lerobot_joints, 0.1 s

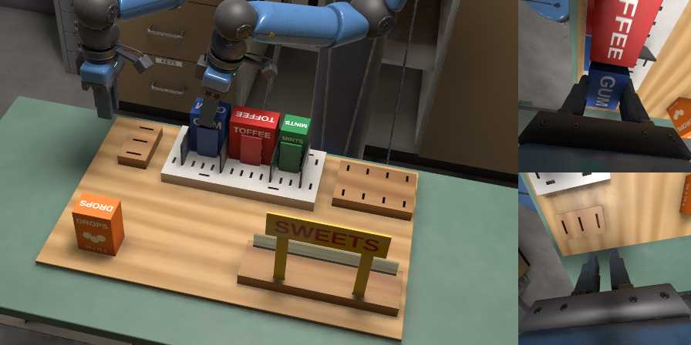R joints 0 29 79 0 -108 73, 601 -220 154, 0 0 -100, 96 29 0, 20. L joints -31 17 93 8 -101 -40, 482 -64 133, 6 -20 -98, 96 29 0, 49. Torso joints 830. Base. Camera 1453 538 1078, -64 -32 -70, -49 87 5
{"right_j1.pos": 0.5, "right_j2.pos": 28.8, "right_j3.pos": 79.2, "right_j4.pos": 0.0, "right_j5.pos": -108.0, "right_j6.pos": 72.8, "right_grip.pos": 22, "left_j1.pos": -31.3, "left_j2.pos": 17.2, "left_j3.pos": 92.6, "left_j4.pos": 7.9, "left_j5.pos": -100.9, "left_j6.pos": -40.0, "left_grip.pos": 52, "t1.pos": 830.5, "forward.pos": 0.0, "left.pos": 0.0, "turn_left.pos": 0.0}

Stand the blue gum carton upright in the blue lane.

{"right_j1.pos": 0.5, "right_j2.pos": 28.8, "right_j3.pos": 79.2, "right_j4.pos": 0.0, "right_j5.pos": -108.0, "right_j6.pos": 72.8, "right_grip.pos": 22, "left_j1.pos": -31.4, "left_j2.pos": 17.0, "left_j3.pos": 92.4, "left_j4.pos": 7.9, "left_j5.pos": -100.4, "left_j6.pos": -39.9, "left_grip.pos": 49, "t1.pos": 830.5, "forward.pos": 0.1, "left.pos": 0.1, "turn_left.pos": 0.0}
